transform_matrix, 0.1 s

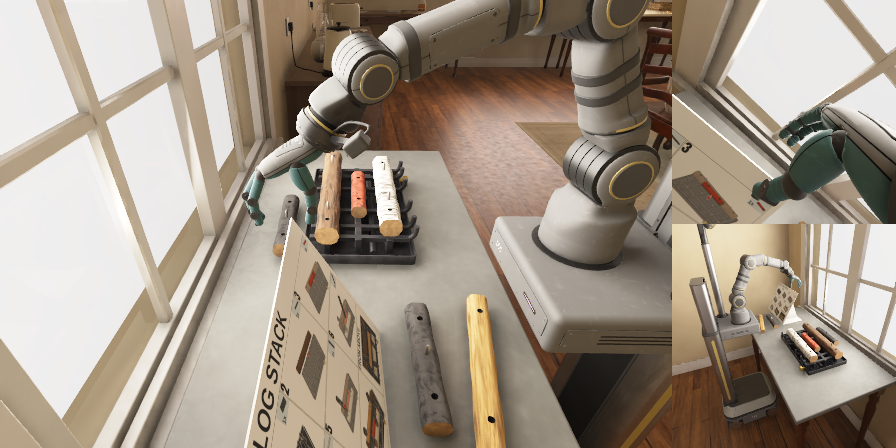R 572 140 1086, 0 7 -100, 100 1 0, 57, tips 13 4 104, 17 74 105, 3 74 106. Base. Camera 488 584 1373, 2 -83 -56, -100 -2 -1
matrix: -0.007 1.000 0.000 0.572 0.998 0.007 0.066 0.140 0.066 0.000 -0.998 1.086; gripper: 0.057; thumb: 0.013 0.004 0.104; index: 0.017 0.074 0.105; middle: 0.003 0.074 0.106
base: 0.000 0.000 0.000

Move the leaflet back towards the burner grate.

matrix: -0.007 1.000 0.000 0.574 1.000 0.007 0.030 0.212 0.030 0.000 -1.000 1.090; index: 0.017 0.073 0.105; middle: 0.003 0.073 0.106
